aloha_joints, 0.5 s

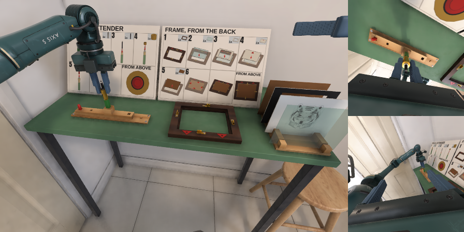R joints 53 32 3 110 -66 84 -7, 402 -157 342, 10 99 -7, 98 -11 -18, 110. L joints 98 39 -83 61 -90 103 32, 576 319 115, -1 0 -100, 17 -98 0, 19. Torso joints 246. Base. Camera 115 12 387, 78 11 -61, 14 -99 0
[1.704, 0.689, -1.454, 1.072, -1.573, 1.803, 0.563, 0.17, 0.924, 0.554, 0.061, 1.921, -1.148, 1.474, -0.115, 1.00, 0.246, 0.000, 0.000, 0.000]

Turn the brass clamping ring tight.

[1.702, 0.691, -1.451, 1.077, -1.575, 1.800, 0.293, 0.00, 0.924, 0.554, 0.061, 1.921, -1.148, 1.474, -0.115, 1.00, 0.246, 0.000, 0.000, 0.000]
